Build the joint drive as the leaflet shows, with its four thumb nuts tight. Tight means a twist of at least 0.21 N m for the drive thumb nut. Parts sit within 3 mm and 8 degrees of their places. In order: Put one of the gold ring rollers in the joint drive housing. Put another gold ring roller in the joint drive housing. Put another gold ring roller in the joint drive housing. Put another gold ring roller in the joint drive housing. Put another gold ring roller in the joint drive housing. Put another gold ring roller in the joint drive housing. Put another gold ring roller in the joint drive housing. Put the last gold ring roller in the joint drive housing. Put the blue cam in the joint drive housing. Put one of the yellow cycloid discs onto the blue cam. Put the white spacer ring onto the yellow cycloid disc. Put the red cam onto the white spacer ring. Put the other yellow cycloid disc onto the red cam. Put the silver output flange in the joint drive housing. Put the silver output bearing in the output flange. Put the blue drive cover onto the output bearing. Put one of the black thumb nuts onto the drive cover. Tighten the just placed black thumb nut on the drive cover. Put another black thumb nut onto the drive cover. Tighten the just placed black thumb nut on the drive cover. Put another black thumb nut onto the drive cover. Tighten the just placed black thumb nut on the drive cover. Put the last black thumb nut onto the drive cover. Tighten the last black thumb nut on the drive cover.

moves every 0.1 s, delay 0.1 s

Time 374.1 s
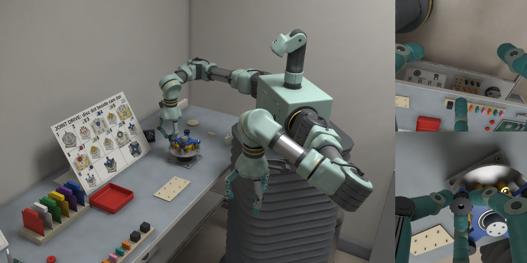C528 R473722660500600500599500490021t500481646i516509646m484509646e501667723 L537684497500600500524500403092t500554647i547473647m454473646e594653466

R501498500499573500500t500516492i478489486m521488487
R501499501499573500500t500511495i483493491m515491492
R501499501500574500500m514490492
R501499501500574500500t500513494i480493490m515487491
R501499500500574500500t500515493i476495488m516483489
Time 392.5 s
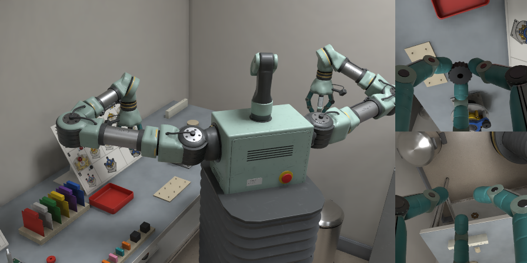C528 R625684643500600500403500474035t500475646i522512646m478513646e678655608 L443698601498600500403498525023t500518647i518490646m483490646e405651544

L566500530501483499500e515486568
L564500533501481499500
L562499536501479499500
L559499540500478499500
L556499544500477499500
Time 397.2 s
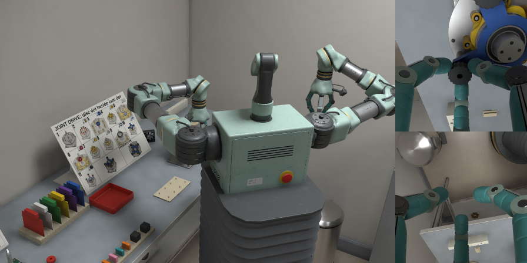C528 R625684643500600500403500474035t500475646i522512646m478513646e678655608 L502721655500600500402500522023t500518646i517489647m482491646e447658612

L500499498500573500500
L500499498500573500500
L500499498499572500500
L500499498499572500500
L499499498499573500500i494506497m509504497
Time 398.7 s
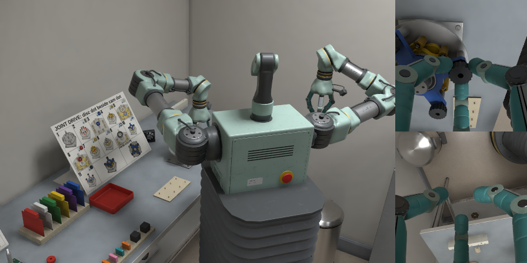C528 R625684643500600500403500474035t500475646i522512646m478513646e678655608 L503721655499600500600501493023t500518647i518490647m483491647e450644612

L499499499500573500500
L499499499500572499500
L499499499500572499500
L499499500500573500500
L499500500500573500500
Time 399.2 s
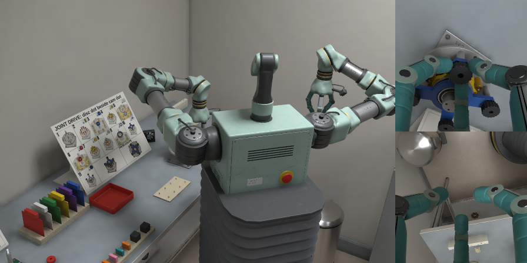C528 R625684643500600500403500474035t500475646i522512646m478513646e678655608 L503721655500600500539500408023t500519647i518490647m483491647e451640611

L500500500500569500500
L500499500500551500500
hold
hold
L500499499500503500500
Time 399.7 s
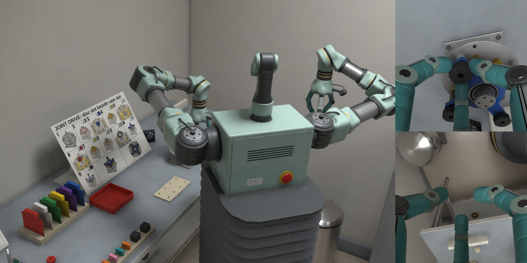C528 R625684643500600500403500474035t500475646i522512646m478513646e678655608 L502721655499600500476500403023t500519647i518491646m483491647e452639612

hold
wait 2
L500499499500499500500t500496498i496502498m504502498
L500499499500494500500t500499500i499500500m501500500
L500499499500476500500t500502500i501499500m499499500
L500500499501455500500t500503500i503499500m498499500
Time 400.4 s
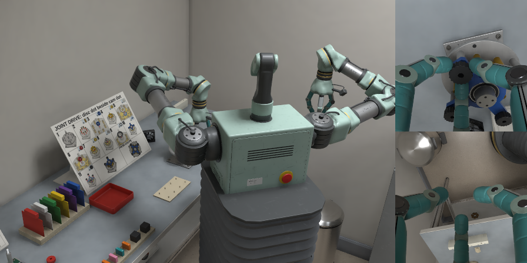C528 R625684643500600500403500474035t500475646i522512646m478513646e678655608 L503721655499600500478500402024t500520647i518490647m482491647e452639612

L500500499501438500500t500504500i504498500m497498500
L499499499501429500500t500504500m496498500
L499499499501426500500i502498500
L499499499501425500500
L499499498500425500500m500499500
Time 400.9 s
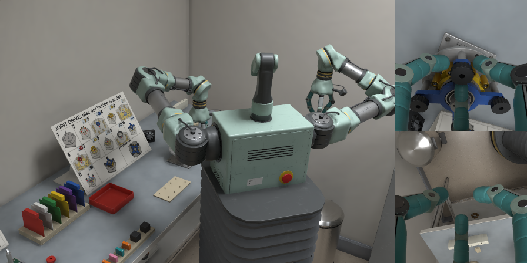C528 R625684643500600500403500474035t500475646i522512646m478513646e678655608 L503721655499600500559501419034t500525647i522488647m478488647e451641612

L499499498501425500500
L499498499501425500500
L499499498501425500500
L499499498501425500500
L500499499501425500500
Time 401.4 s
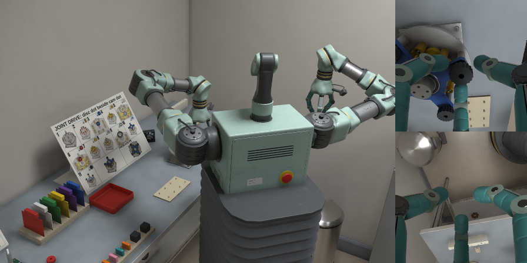C528 R625684643500600500403500474035t500475646i522512646m478513646e678655608 L503721655499600500600501509034t500525647i522488647m478487647e450644612

L500499499501425500500
L500499499501425500500
L499499498501425500500
L499499498501425500500
L499498498501425500500
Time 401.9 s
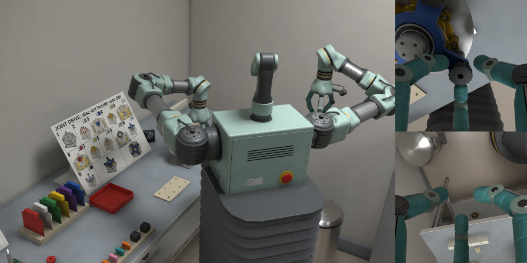C528 R625684643500600500403500474035t500475646i522512646m478513646e678655608 L503721655499600500553501585034t500525647i522488647m478487647e449647612

L499499499501425500500
L500498499500424500500
L500499499500424500500
L500499499500425500500
L499499499501425500500
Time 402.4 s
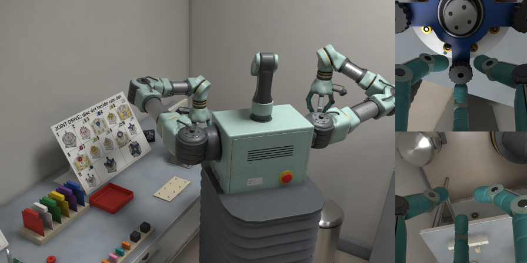C528 R625684643500600500403500474035t500475646i522512646m478513646e678655608 L503721655499600499445500583034t500525647i522488647m478487647e448652612

L499499499501425500500
L499499498501425500500
L499499498501425500500
L499499498501425500500
L500499499501425500500
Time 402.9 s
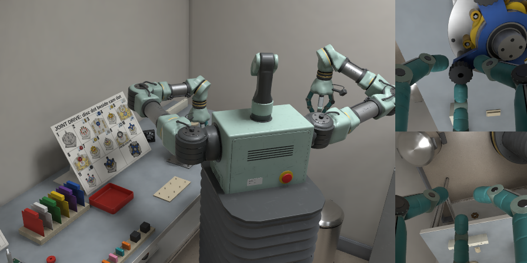C528 R625684643500600500403500474035t500475646i522512646m478513646e678655608 L503721655499600500400499506034t500525647i522488647m478487647e447657612

L500499499500428500500t500494500i496502500m504503500
L500499499500447500500m505503500
L499499499500468500500t500493500i495502500m505503500
Lt500498499i495503500m505503499
L500499498i495503500m505503500
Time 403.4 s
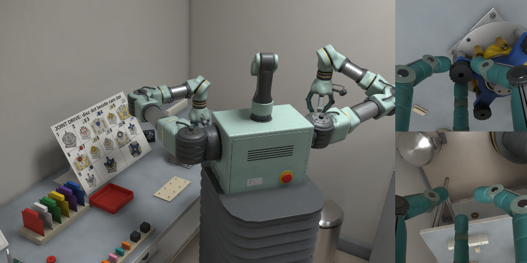C528 R625684643500600500403500474035t500475646i522512646m478513646e678655608 L502721655499600500432499427025t500520648i518489647m483490647e447662612

Lt500496498i498501499m502502499
Lt500492498i494503497m506504497
Lt500489496i490505494m510506494
Lt500491497i492504496m509505495
L500499499500513500500
L500498499500535500500
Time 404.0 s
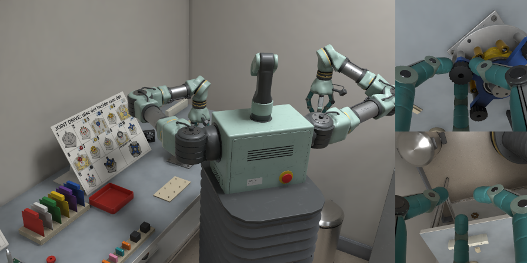C528 R625684643500600500403500474035t500475646i522512646m478513646e678655608 L503721655499600500433499426022t500519647i517490646m484490647e447663612

L500498499500556500500
L500498499500569500500
L500498499500574499500i493506497
L500499499499575499500i493506496
L499498499499576500500t500490496i492506495m511505495
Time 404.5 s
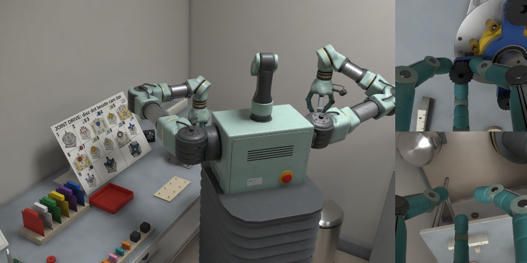C528 R625684643500600500403500474035t500475646i522512646m478513646e678655608 L503721655499600500400499495023t500519647i517490647m483491647e447657612

L499499499500575500500i490507495m512506495
L499498499500576500500t500489495m512507494
L500498498500575499500i489507494
L500498498500576500500t500490496
L499498498500576500500
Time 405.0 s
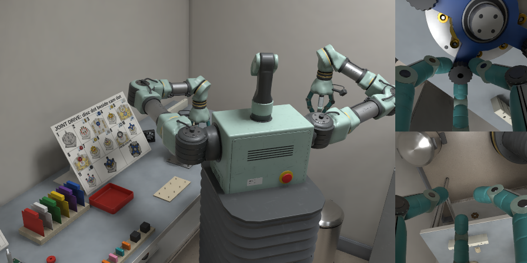C528 R625684643500600500403500474035t500475646i522512646m478513646e678655608 L503722655499600500444500583022t500519647i517490646m484490647e448651612

L499498499500576500500
L499498499499575500500
L499498499499575500500
L499498499499575500500
L499498499500576500500
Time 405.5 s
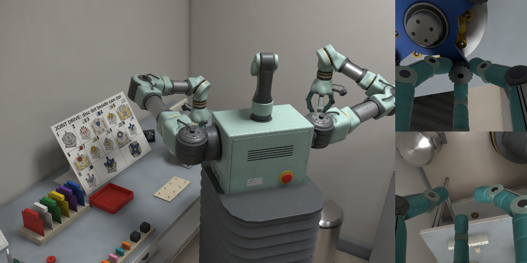C528 R625684643500600500403500474035t500475646i522512646m478513646e678655608 L503722655499600500534501594022t500519647i517490646m484490647e449647612

L499498499500576500500
L499498499500576500500
L499498499500576500500
L499498499500576500500
L499498499500576500500i490508495m512506494
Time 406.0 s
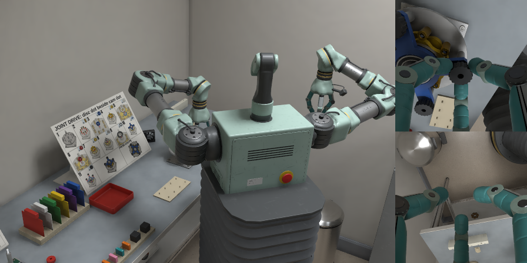C528 R625684643500600500403500474035t500475646i522512646m478513646e678655608 L503722655499600500598501518022t500519647i516489646m483490647e450644612

L499498499499575500500
L499498499499575500500
L500498499499575500500
L500498499500576500500
L500498499500576500500
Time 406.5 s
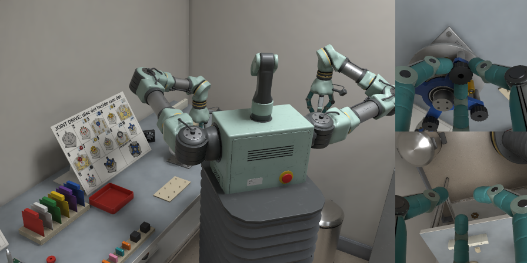C528 R625684643500600500403500474035t500475646i522512646m478513646e678655608 L503722655499600500566500425022t500519647i517490646m484490647e451641612

L500498499500576500500
L500498499500563500500
L500498499500541500500
hold
L500498499500507500500
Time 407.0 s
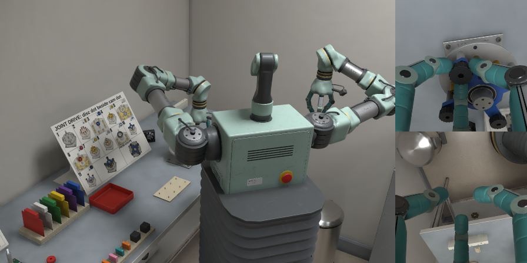C528 R625684643500600500403500474035t500475646i522512646m478513646e678655608 L502722655499600500479500402022t500519647i517490646m484490647e452639612

hold
hold
hold
L500498499500499499500t500492497i493506496m510505495
L500498499500494499500t500497499i498502499m503502499
L500498499500476500500t500501500i501500500m499500500
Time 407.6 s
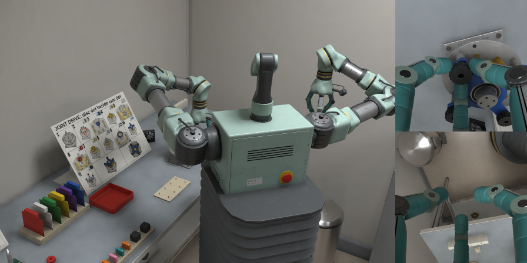C528 R625684643500600500403500474035t500475646i522512646m478513646e678655608 L503722655499600500474500404022t500519647i517490646m483490647e452639612

L500498499501455500500t500502500i502499500m498499500
L500499499501437500500t500503500i503498500m497498500
L499499499501429500500t500504500i504497500m496498500
L499499498500426500500t500504499i503498500m496498499
L499499498500425500500t500503499
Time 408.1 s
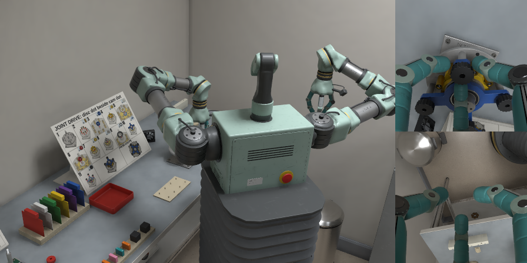C528 R625684643500600500403500474035t500475646i522512646m478513646e678655608 L503721655499600500540500408031t500524648i521488647m480488647e452640612

L499499498501425500500t500501499m499500500
L499499498501424500500
L499499498501424500500
L499499499501424500500
L499499499500425500500
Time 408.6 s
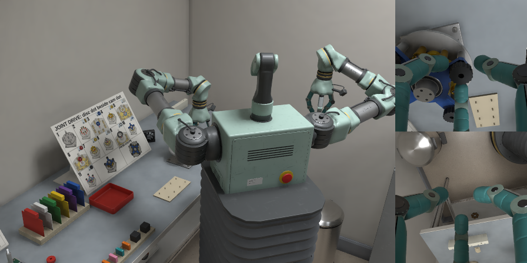C528 R625684643500600500403500474035t500475646i522512646m478513646e678655608 L503721655499600500599501487034t500526647i522487646m478488647e451642612

L499499499500425500500
L500499499501425500500
L499499498501425500500
L500499498501425500500
L499499498501425500500
